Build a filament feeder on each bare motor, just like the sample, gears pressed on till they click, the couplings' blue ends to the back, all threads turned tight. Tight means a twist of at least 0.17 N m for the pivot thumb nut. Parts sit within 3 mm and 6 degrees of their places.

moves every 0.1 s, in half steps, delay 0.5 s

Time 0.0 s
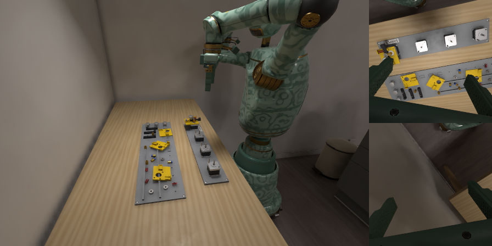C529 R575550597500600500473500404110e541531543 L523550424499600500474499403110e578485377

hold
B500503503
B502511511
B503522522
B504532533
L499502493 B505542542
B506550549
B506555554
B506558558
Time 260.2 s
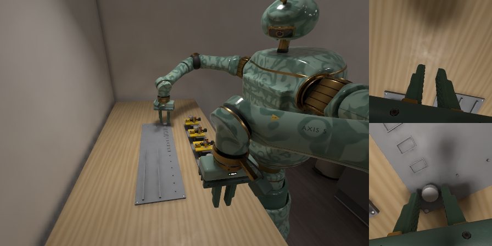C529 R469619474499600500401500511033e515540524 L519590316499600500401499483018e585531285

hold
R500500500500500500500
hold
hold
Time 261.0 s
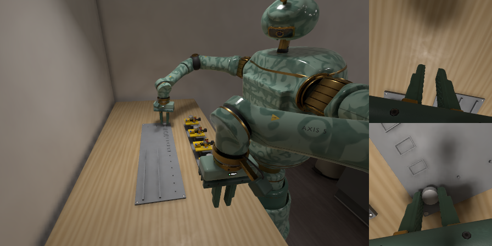C529 R469620474500600499401500511023e515541524 L519590316499600500401499483018e585531285

R515428481500478500500
R527412462500456500500
R544424439500430500500
R557448424501408498500
R564476414501398498500
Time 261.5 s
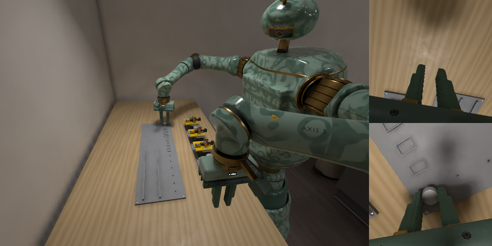C529 R469616474500600499400500509023e515539525 L519590316499600500401499483018e585531285

R566492410500394500500
R567500413498396499500
R567498413498396499500
R565498412498396499500
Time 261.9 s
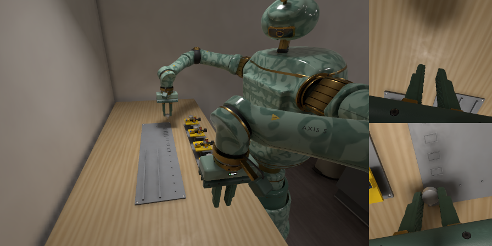C529 R477602462499600499407499464023e514530522 L519590316499600500401499483018e585531285

R566500410500396500500
R565500412500396500500
R567498413498396499500
R567498413498396499500
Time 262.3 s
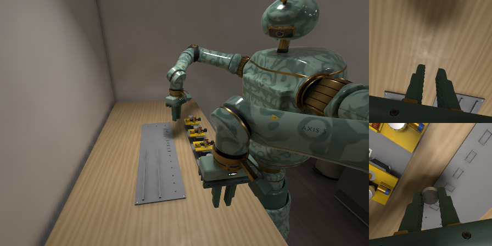C529 R491601444500600499457499410023e509527511 L519590316499600500401499483018e585531285

R563498416498400499500
R555500427500412500500
R542500443500432500500
R525502466497458501500
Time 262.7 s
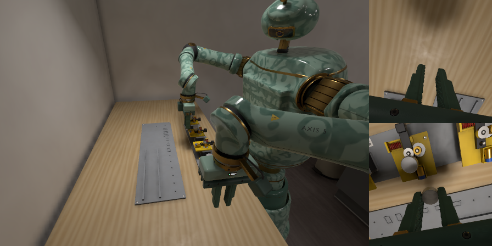C529 R504601425500600499531499405023e505524494 L519590316499600500401499483018e585531285

R512506486498482499500
hold
R502502501500500500500
hold
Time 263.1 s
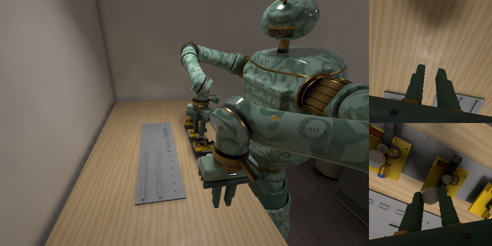C529 R515601410500600499581499442023e504522477 L519590316499600500401499483018e585531285

hold
R499504502
R499510502
R499512502
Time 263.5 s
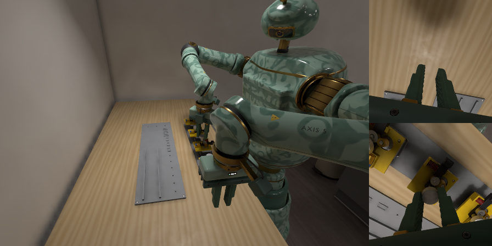C529 R517602408501600499586499449023e504523475 L519590316499600500401499483018e585531285

R500510500
R500510500
R502510501
R502506501
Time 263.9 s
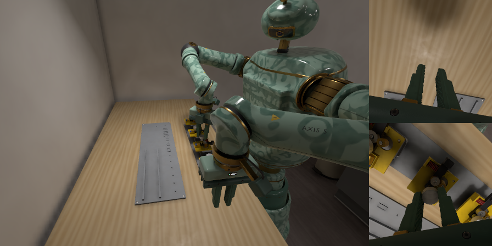C529 R517603408500600499586499449023e504523475 L519590316499600500401499483018e585531285

R502504501
hold
hold
R500500500500526500500
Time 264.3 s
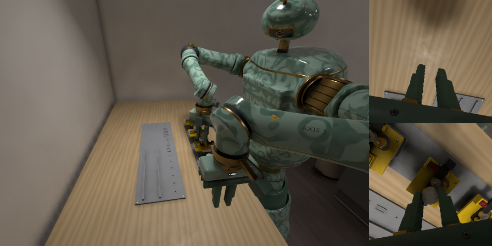C529 R517605408500600499586499448023e504525474 L519590316499600500401499483018e585531285

R500500500500556500500
R500500500500586500500
R499500502500604500500
R499500502500616500500
R502500501500618500500
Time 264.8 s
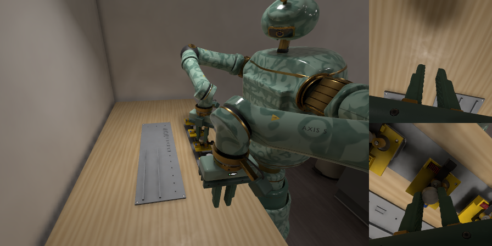C529 R517605408500600499582499443023e504525474 L519590316499600500401499483018e585531285

R502500501500618500500
R502500501500618500500
R502500501500618500500
R502500501500620500500
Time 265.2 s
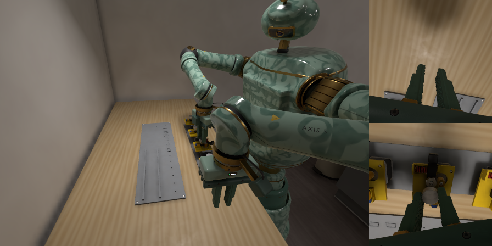C529 R516605408500600499526499403023e503528476 L519590316499600500401499483018e585531285

R502500501500618500500e497534505
R502500501500620500500
R502500501498618499500
R502500501498620499500
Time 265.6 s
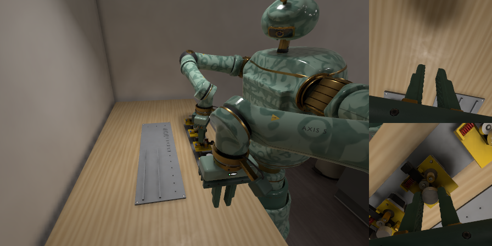C529 R516605408500600499444499417023e502533477 L519590316499600500401499483018e585531285

R502500501500620500500
R503500499501618498500
R503500499500618500500
R501500498500618500500e503542504
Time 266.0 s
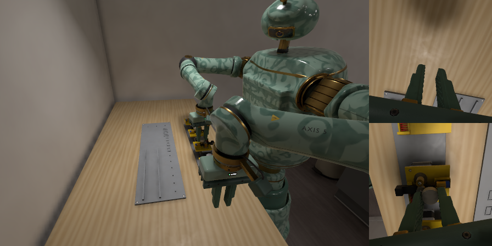C529 R516606408500600500401500487023e502539478 L519590316499600500401499483018e585531285

R501500498498618499500
R501500498498618499500
R501500498500618500500
R501500498500618500500
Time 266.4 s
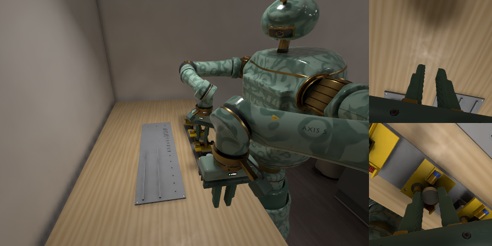C529 R517606409500600500425500566023e502546478 L519590316499600500401499483018e585531285

R501500498500620500500
R500500500500620500500
R500500500498620499500e505520503
R500500500498614499500e502508501
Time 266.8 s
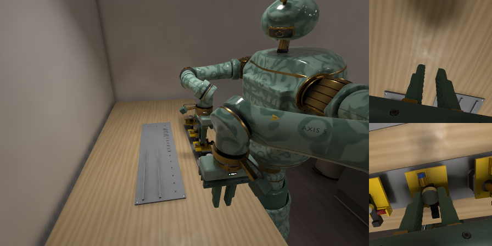C529 R517606409500600500500500600023e503554479 L519590316499600500401499483018e585531285

R500500500500596500500
R500500500500574500500
R500500500500542500500
hold
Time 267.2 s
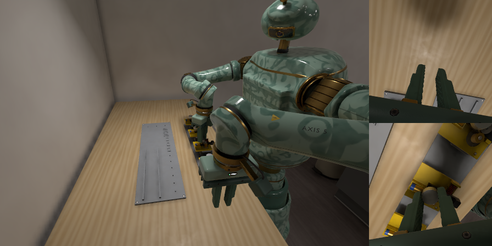C529 R516606409500600500576500565023e504560479 L519590316499600500401499483018e585531285

hold
R500498500500498500510
R500498500500492500509
R500498500500474500500
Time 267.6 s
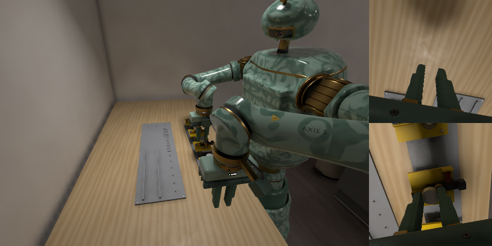C529 R516606409500600499599500516023e505563478 L519590316499600500401499483018e585531285

R502498501500450500500
R502498501500420500500
R502498501500398500500
R500500500500388500500
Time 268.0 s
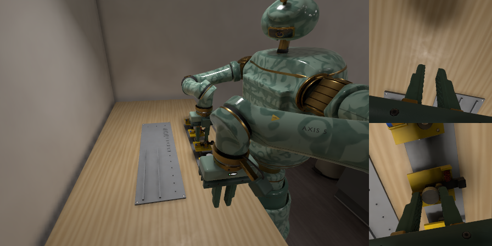C529 R516606408500600499598500518033e505562478 L519590316499600500401499483018e585531285

R502500501498386499500
R501500503498386499500
R501498503499386502500
R500498500499384502500
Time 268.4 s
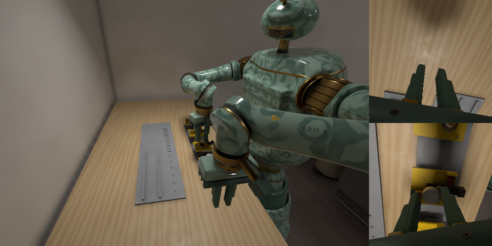C529 R516606408500600500577500564032e503557479 L519590316499600500401499483018e585531285

R500498500500382500500
R500498500500384500500
R502498501500386500500e499474497
R502500501500386500500
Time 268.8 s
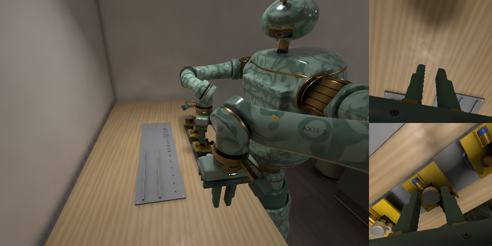C529 R516606409500600499505501600032e502549479 L519590316499600500401499483018e585531285

R502500501500384500500
R500498500500384500500
R500498500500384500500
R500498500498386499500
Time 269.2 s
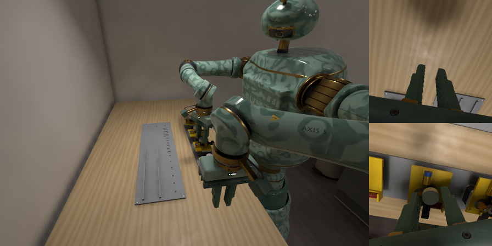C529 R516605408500600499429501571032e502542478 L519590316499600500401499483018e585531285

R500498500498384499500
R499500502500384500500
R500500500500386500500
R500498500500384500500
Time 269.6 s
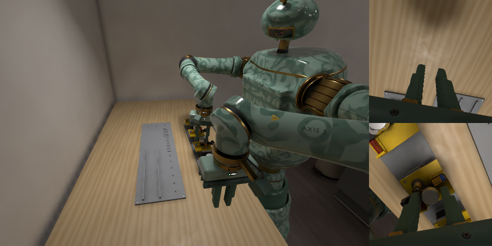C529 R517606408500600500400500496032e502536477 L519590316499600500401499483018e585531285

R502498501500386500500
R502498501500384500500
R502500501500388500500
R500500500500404500500
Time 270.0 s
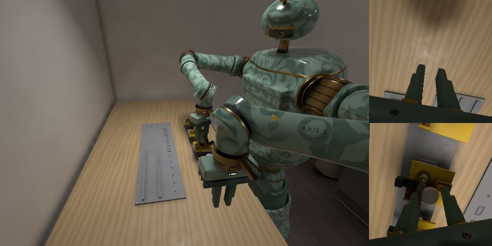C529 R516606408500600499436500423032e503530476 L519590316499600500401499483018e585531285

R500498500500432500468
R502498501500484500500
R502500501500536500500
R502500501500578500500e495520509
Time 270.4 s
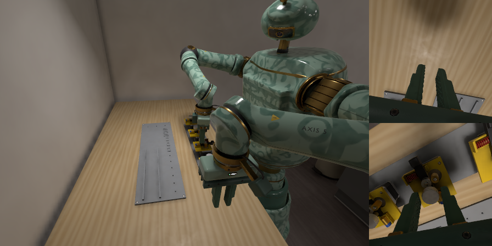C529 R517605408500600499512499401032e504526474 L519590316499600500401499483018e585531285

R502500501500604500500
R502500501500614500500
R502500501500616500500
R502500501500612500500
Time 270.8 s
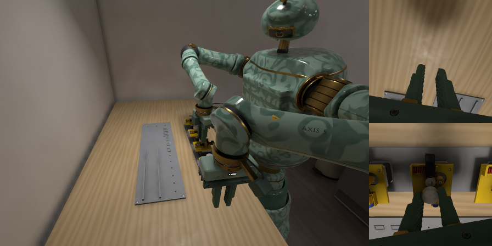C529 R516605408500600499529499404023e504525474 L519590316499600500401499483018e585531285

R502500501500612500500
R500500500500614500500
R501500498500614500500
R501500498498614499500
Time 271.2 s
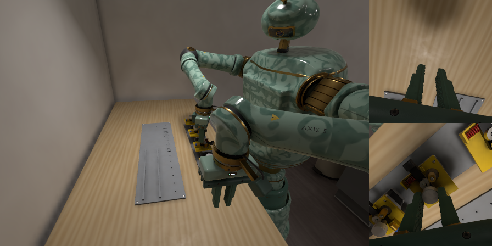C529 R516605408500600499453499412023e503529476 L519590316499600500401499483018e585531285

R501500498498614499500
R501500498500612500500
R501500498500614500500
R501500498500614500500e499538506
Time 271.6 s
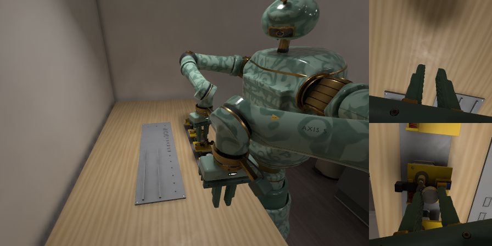C529 R517606408500600500404500473023e502534477 L519590316499600500401499483018e585531285

R501500498500616500500
R500500500500614500500
R500500500500614500500
R498500499500614500500
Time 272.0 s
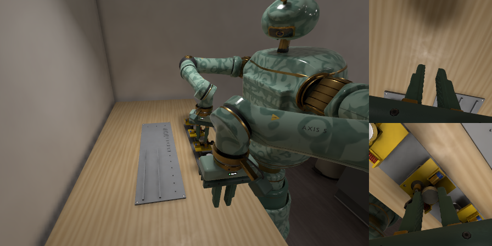C529 R517606409500600500414500552023e502540478 L519590316499600500401499483018e585531285

R498500499500614500500
R498500499500614500500
R498500499500614500500
R500500500500612500500
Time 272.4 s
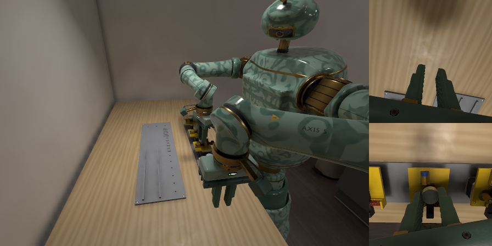C529 R517606409501600500480500598023e502547479 L519590316499600500401499483018e585531285

R500500500500614500500
R500500500500616500500
R500500500500612500500e511542497
R500500500500592500500
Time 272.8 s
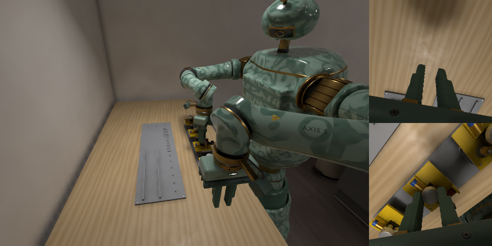C529 R517606408501600499558500582023e503554479 L519590316499600500401499483018e585531285

R500500500500570500500
R500498500500540500500
R500498500500514500500
hold
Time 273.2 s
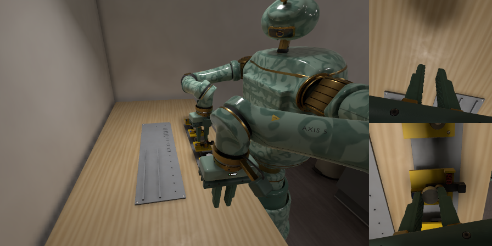C529 R516606408500600499599500514023e505562478 L519590316499600500401499483018e585531285

hold
R500500500500498500510
R500500500500492500509
R502500501500474500500
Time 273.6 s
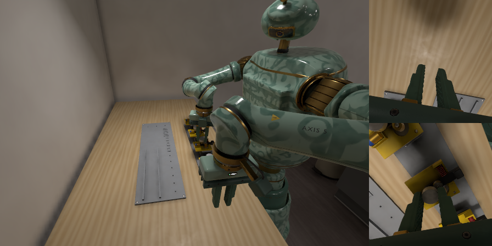C529 R516606408500600500598500481023e506565478 L519590316499600500401499483018e585531285

R502498501500450500500
R502498501500422500500
R502498501500398500500
R502500501500388500500
R501500503500386500500
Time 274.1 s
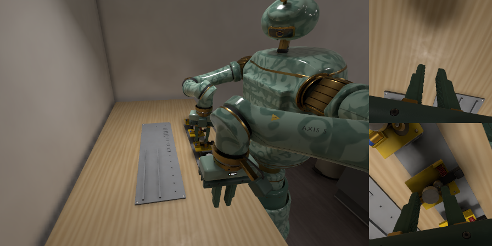C529 R516606408500600500599500485032e505564478 L519590316499600500401499483018e585531285

R501498503500388500500
R502498501500386500500
R500498500498386499500
R500498500498388499500e497472501
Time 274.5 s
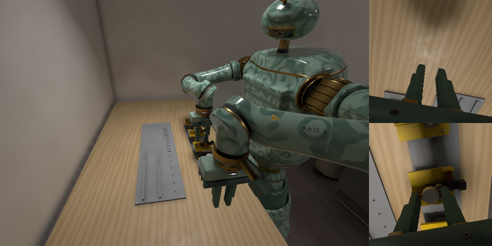C529 R516606408500600500590500544032e504558479 L519590316499600500401499483018e585531285

R499498502500386500500
R502500501500386500500
R500498500500386500500
R500498500500386500500
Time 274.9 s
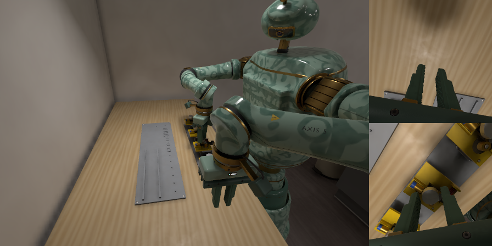C529 R517606408500600500530500595032e502550479 L519590316499600500401499483018e585531285

R500498500500388500500
R502500501500386500500
R502500501498388499500
R500498500498386499500
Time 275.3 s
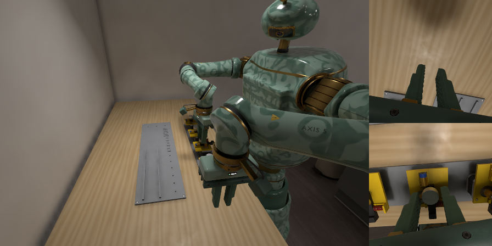C529 R517606408501600499450501587032e502543478 L519590316499600500401499483018e585531285

R500498500500386500500
R500498500500386500500e502480496
R500498500498386499500
R499500502498386499500
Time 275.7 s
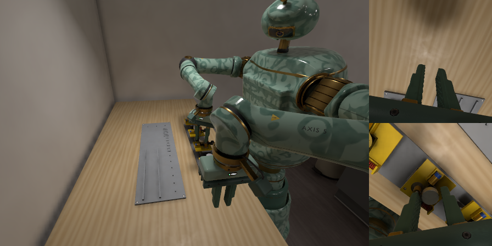C529 R517606408500600500403500524032e502536477 L519590316499600500401499483018e585531285

R500500500500386500500
R503500499499386502500
R503498499499384502500
R502498501500390500500
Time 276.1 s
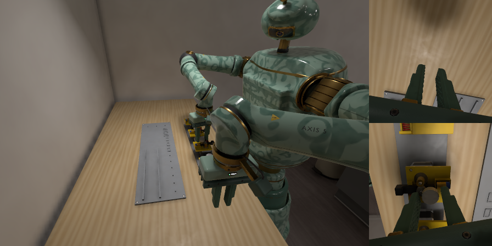C529 R517606408500600500416500445032e503532476 L519590316499600500401499483018e585531285

R500498500500408500500
R500500500500432500468
R500498500500484500500
R502498501500536500500
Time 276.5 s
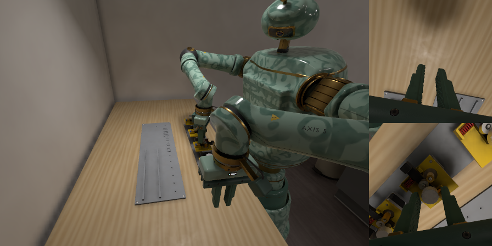C529 R517606408500600499483499401032e503527475 L519590316499600500401499483018e585531285

R502498501500580500500
R502498501500602500500
R502498501500614500500
R502498501501614498500
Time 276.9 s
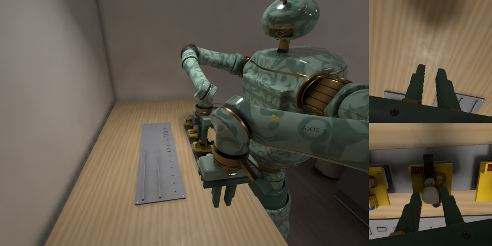C529 R516606408500600499540499408023e504524474 L519590316499600500401499483018e585531285

R502498501501614498500
R502498501500614500500e495528509
R500498500500614500500
R500498500500614500500
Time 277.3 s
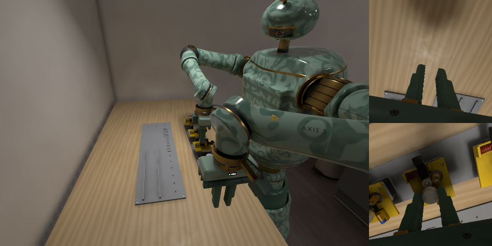C529 R516606408500600499483499401023e503527475 L519590316499600500401499483018e585531285

R500498500500614500500
R500498500500616500500
R500498500500614500500
R500498500500614500500
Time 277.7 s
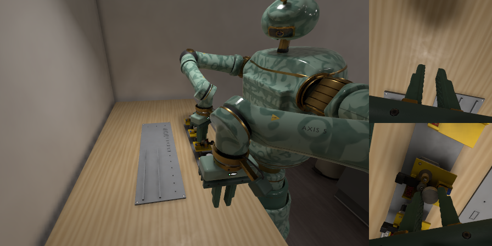C529 R516606408500600499416500445023e502533476 L519590316499600500401499483018e585531285

R500498500500614500500
R500498500500614500500
R500498500500616500500
R500498500500614500500e502540505
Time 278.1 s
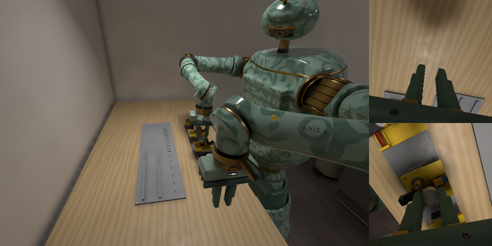C529 R517606408500600500403500524023e502538478 L519590316499600500401499483018e585531285

R500498500500614500500
R500498500500614500500
R500498500500616500500
R500498500500614500500
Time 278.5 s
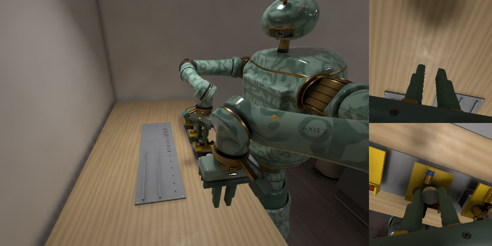C529 R517606408501600500451501587023e502544478 L519590316499600500401499483018e585531285

R500498500500612500500
R500498500500614500500
R500498500500614500500
R500498500500612500500
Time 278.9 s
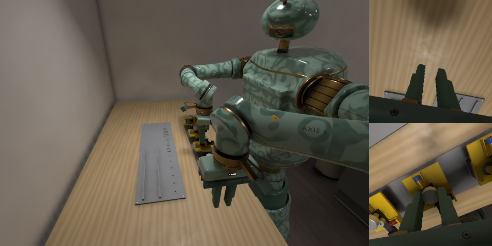C529 R517606408501600500531500595023e503552479 L519590316499600500401499483018e585531285

R500498500500592500500
R500498500500570500500
R500498500500540500500
hold
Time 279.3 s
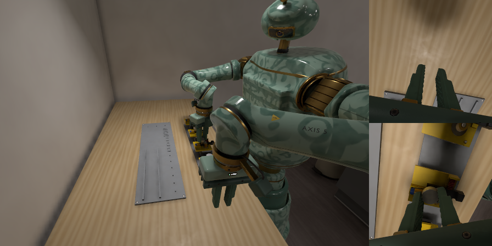C529 R516606408500600499591500543023e504559479 L519590316499600500401499483018e585531285

hold
hold
R500498500500498500510
R500498500500492500509
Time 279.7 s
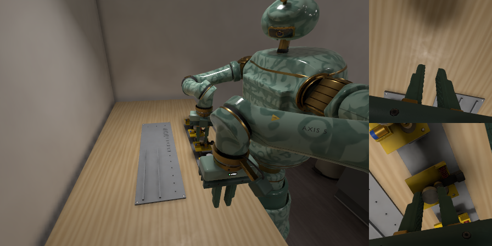C529 R516606409500600500599500483023e505564478 L519590316499600500401499483018e585531285

R502500501500474500500
R502500501500450500500
R502500501498420499500
R502500501500400500500
